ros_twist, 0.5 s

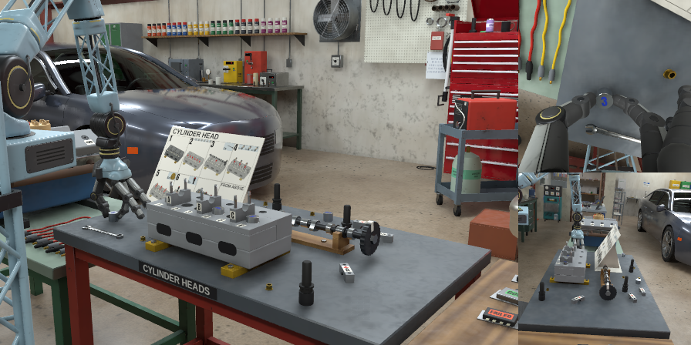R 549 90 31, 0 0 -100, 4 -100 0, 25, tips 0 -25 176, 30 122 159, 0 23 178, -30 122 159. Camera -809 -1011 524, 89 39 -21, 40 -92 0

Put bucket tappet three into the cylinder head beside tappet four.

twist: {linear: {x: 0.001, y: 0.000, z: 0.020}, angular: {x: 0.00, y: 0.00, z: 0.00}}
gripper: {position: 0.009}
thumb: {thumb_x: 0.000, thumb_y: 0.012, thumb_z: -0.006}
index: {index_x: 0.000, index_y: -0.025, index_z: 0.016}
middle: {middle_x: 0.000, middle_y: -0.014, middle_z: -0.007}
ring: {ring_x: 0.000, ring_y: -0.025, ring_z: 0.016}
